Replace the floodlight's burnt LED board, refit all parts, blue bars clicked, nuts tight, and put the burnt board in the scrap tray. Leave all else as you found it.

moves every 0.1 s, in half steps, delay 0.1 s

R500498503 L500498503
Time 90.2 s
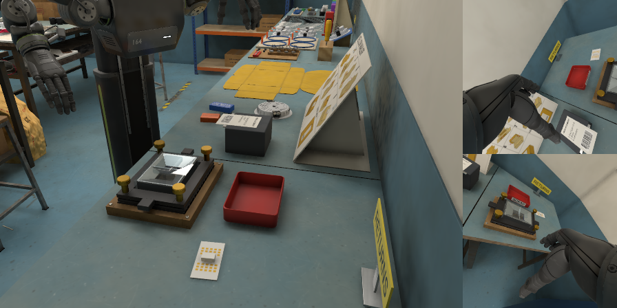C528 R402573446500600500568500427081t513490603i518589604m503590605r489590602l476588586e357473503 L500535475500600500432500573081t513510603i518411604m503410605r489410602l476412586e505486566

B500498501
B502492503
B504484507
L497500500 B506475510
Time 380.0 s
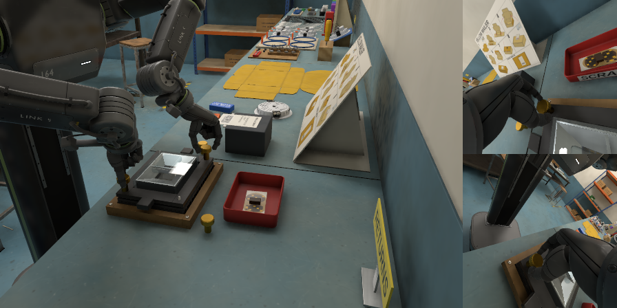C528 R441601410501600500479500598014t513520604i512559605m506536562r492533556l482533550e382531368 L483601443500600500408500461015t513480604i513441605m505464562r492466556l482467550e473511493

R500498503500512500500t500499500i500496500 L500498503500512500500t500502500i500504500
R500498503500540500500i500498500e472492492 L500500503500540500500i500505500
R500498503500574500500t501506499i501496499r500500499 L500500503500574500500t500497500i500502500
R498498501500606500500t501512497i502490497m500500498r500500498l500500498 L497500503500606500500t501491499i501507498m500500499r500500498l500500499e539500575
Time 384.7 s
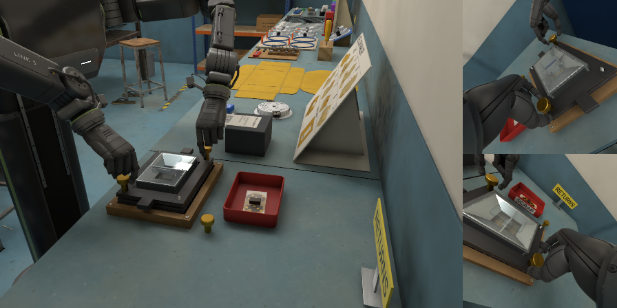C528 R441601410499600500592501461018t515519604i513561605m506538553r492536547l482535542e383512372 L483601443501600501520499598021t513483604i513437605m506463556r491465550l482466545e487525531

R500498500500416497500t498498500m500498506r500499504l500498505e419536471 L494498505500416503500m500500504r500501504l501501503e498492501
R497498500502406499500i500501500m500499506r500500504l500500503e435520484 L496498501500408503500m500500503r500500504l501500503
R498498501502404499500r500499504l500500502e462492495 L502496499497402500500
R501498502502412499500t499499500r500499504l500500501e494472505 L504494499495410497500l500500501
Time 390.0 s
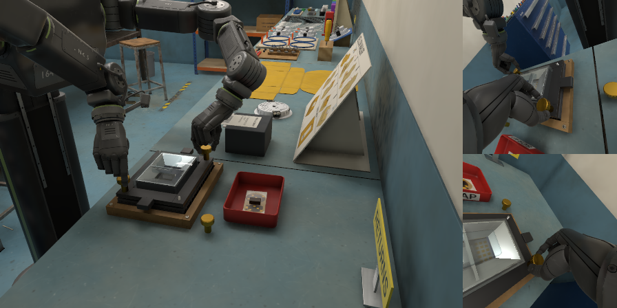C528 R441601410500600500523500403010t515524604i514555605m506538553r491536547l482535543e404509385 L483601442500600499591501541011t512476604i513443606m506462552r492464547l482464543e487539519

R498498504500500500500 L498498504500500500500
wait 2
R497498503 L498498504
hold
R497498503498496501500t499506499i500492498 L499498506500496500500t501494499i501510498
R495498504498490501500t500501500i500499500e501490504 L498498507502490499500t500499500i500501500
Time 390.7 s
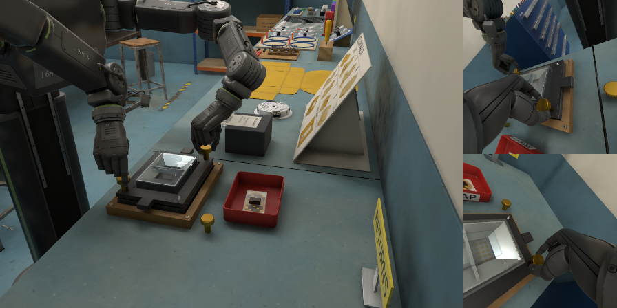C528 R442601410501600500523500403010t515524604i514555605m506538553r491536547l482535543e404509385 L483601442500600499591501541011t513476604i513444606m506463552r492464547l482464543e486539519

R494498502498470501500t500499500i500501500e496474511 L499498508503470500500t500501500i500499500
R494498502498440501500t500498500i501501500 L499498506503440500500t500502500i500499500
R494498502500410503500i500501500e446486467 L499498506503408500500t501502500i501499500e507474565
R497498503501382502500t499497500i500502500e402522426 L500498503500382500500t500503500i500499500
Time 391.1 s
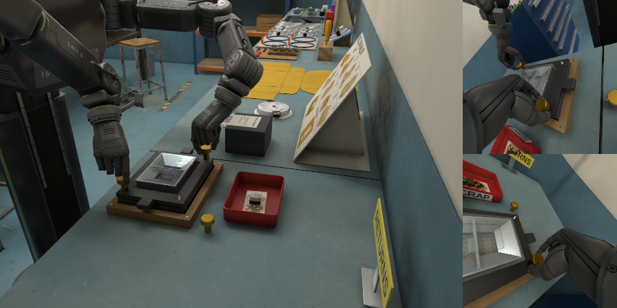C528 R441601410500600500542500409014t515522604i514558605m506538553r491536547l482535543e403506386 L483601443501600500581500558014t512478604i513440606m506463552r492464547l482464543e487539523

R497498503500376500500t500497500i500503500e373550408 L498498501500374500500t500505500i500496499m500501503r500501502l500501501
R497500500499390498500t500497500e373562416 L497498500497388503500t500505500m500501506r500502505l500502504
R497498497499408496500t500498500i500501500r500500501e386556439 L496496498497406503500m500502506r500500504l501503504
R499498498500420497500t499498500m500499504l500500502e403548456 L496496501497422503500i500501499m500500505r500500503l501501504e483404470
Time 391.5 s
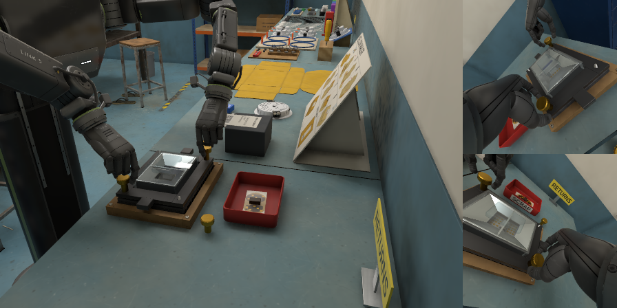C528 R441601410499600500589501455018t515519604i514561605m506538553r491536547l482535543e385511373 L483601443501600501527499596021t512483604i513436605m506464556r492466550l482466545e487528532

R499498498500420497500t498498500i499501500m500500505r500498505l500498504e413540468 L494498502500422503500i500502500m500499504r500500502e490450482
R499500498500412500500m500500505r500499503l501497504e425530476 L495498504500414503500m500499503l500500502
R497500500500404500500m499500505r500499505l501498504e446512488 L498498501499404498500r500500502
R500498503502408499500t500499500m499499504r500499504l500500502e480482501 L504496499496404498500l500500502
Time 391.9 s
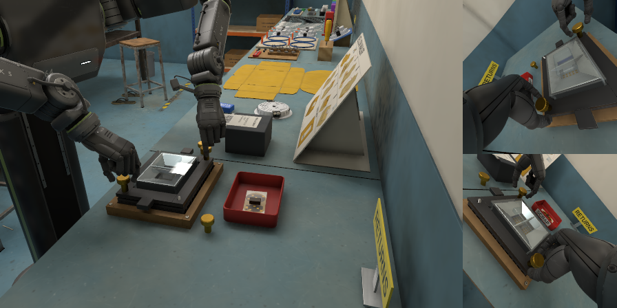C528 R440601410498600499600502509020t513517604i513562605m506537559r491535552l482533547e368518367 L482601444499600502474498597021t512484604i513437605m506463561r492466553l482467549e486520530

R501496502503418497500t500499500m500499504r500499504l500500502e506466510 L503496497495412497500r500500502
R502496499500426497500m500500502r500500502e516470510 L502496499496422498500m500500501
R503498497500432497500m500500501r500500501l500500501e508502501 L498498501499428498500
R504498499499424498500l500500501e494556487 L498498501500422500500
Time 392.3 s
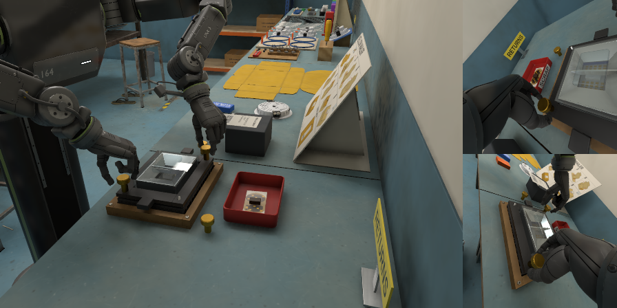C528 R441601410499600500588501548021t513516604i513562605m505537562r492534555l482533549e368514368 L483601443500600500436500577021t513484604i513437605m506463562r492466555l482467550e487525529

R501500502500408500500e492598481 L498498501500408500500e490500422
R497498503502388499500 L497500500500392500500e478470396
R494498502504372499500 L497500500502376499500e458440366
R495498504504366499500 L498498501502368499500e442434356
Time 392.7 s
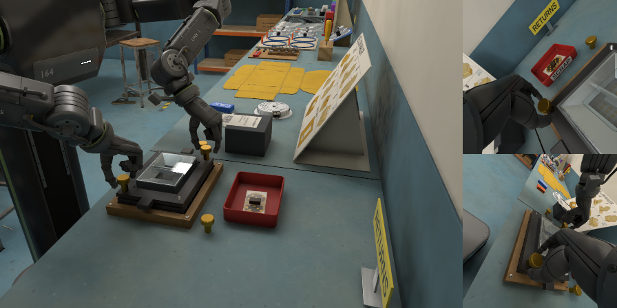C528 R441601409499600498551502586021t513516604i513563605m505537562r492534555l482533550e368525365 L483601443499600499406499533021t513484604i513437605m506463562r492466555l482467550e486525518

R499496506504374499500 L500496503502374499500e435438369
R501496507502394499500 L500494503502394499500e439452395
R499496506500432500500 L500496503502432499500
hold
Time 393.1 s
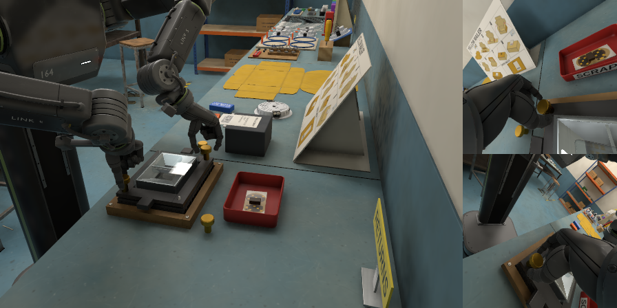C528 R441601410500600501485499599021t513516604i513563605m505537562r492534555l482533550e380531367 L483601443500600500406500466021t513484604i513437605m506463562r492466555l482467550e477515497

hold
L498498501500498500500
hold
Ri500499500 Li500501500
R500500503500502500500t500504500i500495500 L500500503500502500500t500496500i500505500e495492497
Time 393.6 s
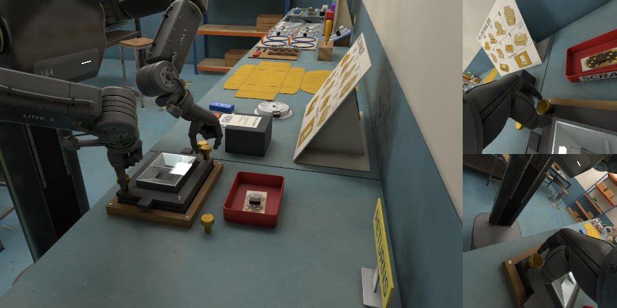C528 R441601410500600500476500597021t513516604i513563605m505537562r492534555l482533550e383531368 L483601443500600500409500458021t513484604i513437605m506463562r492466555l482467550e474514493

R500500503500506500500 L500500503500506500500e493490495
Rt500504500i500495500 L500500503500508500500t500496500i500505500e492484496
R498498501499506498500t500503500i500495500 Lt500496500i500505500e496492498
R498498501499504498500t500503500i500494500 L500498503500504500500t500501500i500505500
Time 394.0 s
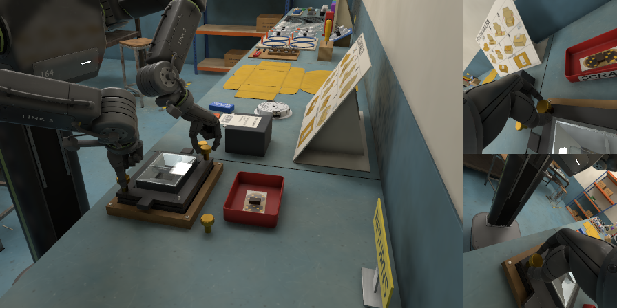C528 R441601410500600500479500598015t513520604i513558606m505537562r492534555l482533550e383532368 L483601443500600500408500460016t513481604i513442605m506463562r492466555l482467550e473512493

R500498503500506500500t500499500i500498499 L500498503500506500500i500505500
R500500503500528500500t500505499i500493498e486494496 L500498503500528500500t500496499i500504499
R500500503500560500500t501511497i502488496m500500497r500500498l501500498 L498498501500560500500t500489498i501509497m500500498r500500499l500500499
R498498501499594498500t501515496i502485495 L497500503500594500500t501484496i502514495m500500497r500500497l500500498e531494562
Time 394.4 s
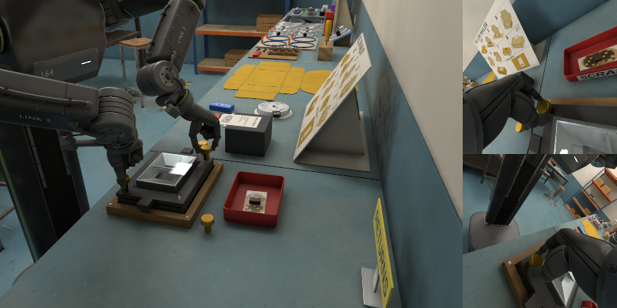C528 R441601410500600500484500599013t513520604i513556605m505537562r492534555l482533550e381531368 L483601443500600500406500465014t513481604i513446606m506463562r492466555l482467550e473511493

R497498500500620500500r500500497 L497498503498620501500l501500498e547506594
R498498501500628500500t503514497m500500497l501500498 L498498504498626501500t501485496i503515495m500500497l501500498e559530618
R498498501502622499500t504513497r500500498e437470493 L498498504498622501500r500500498l501500498e557546627
R498496501502612499500m500500497r500500498l500500498e452480496 L498498504499612498500t500486497m500500497r500500498l500500498e546554621
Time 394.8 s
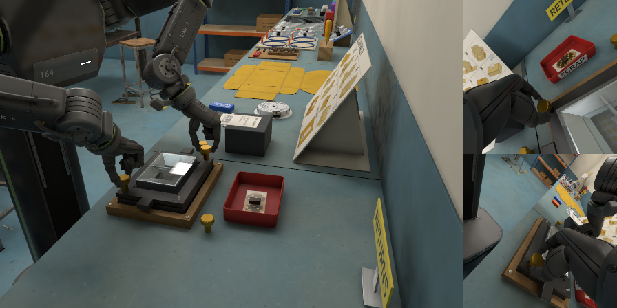C528 R441601410499600499543501590011t511523604i513556605m505537559r492534553l482533548e370528365 L483601443500600501403499525012t514478604i513446605m506463559r492466552l483467548e479511506

R497498505502604499500e456512495 L498498504499606498500t499487497r500500498l500500498e533546608
R497498505502602499500m500500498r500500498l500500498e461544494 L498498504499604498500e520534590
R498498504500600497500 L498498504498602501500m500500497r499500498l500500498e511522569
R498496501500594497500m500500498r500500498l500501498e489556496 L498498504498592501500e507518552
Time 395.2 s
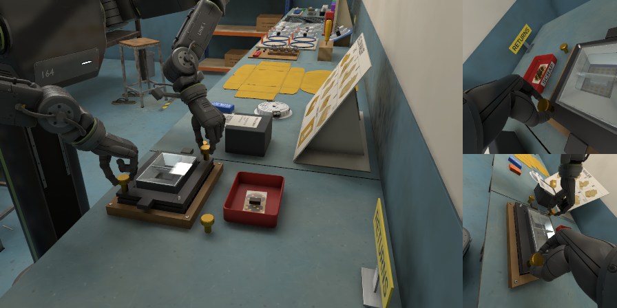C528 R441601410498600500588502548011t511523604i512556605m505537556r492533551l482533545e362528365 L483601443500600501437499577011t514477604i514445606m506463557r492466550l482467546e486518524

R498496501499586496500 L498498504498582501500
R498496501500578497500 L498500504498574501500m500499498r500499499l500499499e495476497
R498496501499574498500m500501499r500501499l500501499 L500498503498570501500e495480488
R498496501499574498500 L500498503498572501500
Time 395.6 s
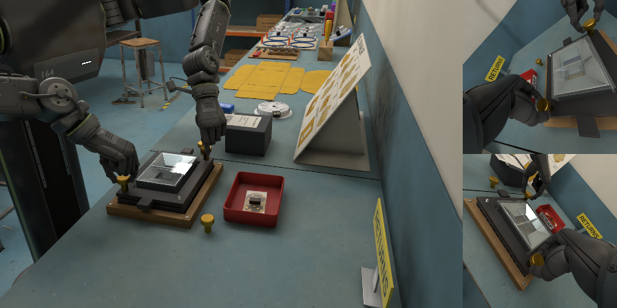C528 R441601410499600500600501499011t512523604i512556605m505537554r492533549l482534544e361536364 L483601443500600501483499598011t513476604i514444606m506463554r491466548l482467544e486518529

R500498503497578500500e566512507 L500498503498574501500
R500498503497580500500e576502510 L500498503498578501500r500499499l500499499
R501498507498582501500r500501499l500501500 L499498506498582501500
R499498508501588502500e642382548 L499498506498590501500
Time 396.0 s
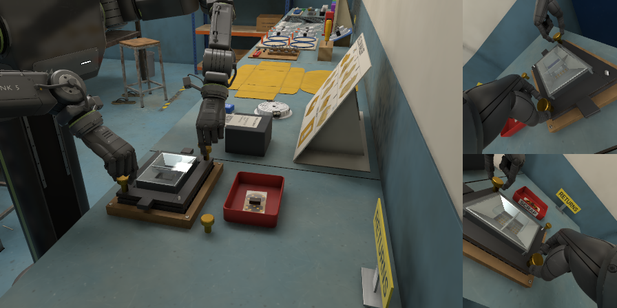C528 R441601410500600501588500452011t513523604i513556605m505538553r492534548l482535543e373537366 L483601442501600501530499595011t513476604i514444606m506462553r492465547l482465543e487529532

R499498506500594503500e662338579 L499498506500596503500
R497496500497598503500e654338601 L499498506500598503500
R497496497494600502500t504509498r499501499e625384604 L498498507500598503500
R496496498494584502500e590426586 L498498504500582503500
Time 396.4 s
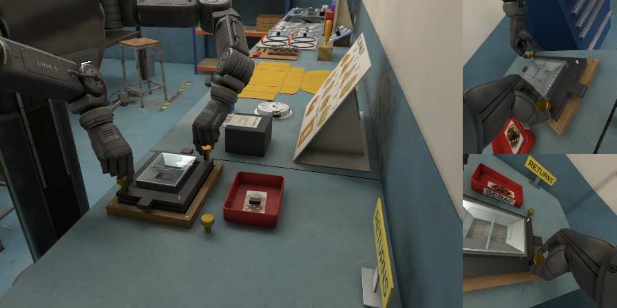C528 R441601410500600502552502414010t512525604i512557605m505538553r492535547l481535543e397513379 L483601442501600500575499566011t513476604i513443606m506462553r492464547l482465543e487538525

R496496501496554501500 L498498504500552503500t501491497
L498498504501524502500
R497496503498508501500t500511497i503484496
hold
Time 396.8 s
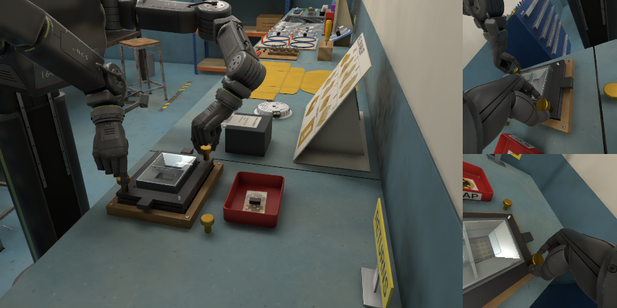C528 R441601410501600500524500403011t514524604i513556605m505538553r491536547l481535543e404509385 L483601442500600499591500542011t512476604i513443606m506462553r492464547l482465543e487540519

L499498506500500500500
R498498504
hold
L498498504500500500500
hold
Lt503490497
hold
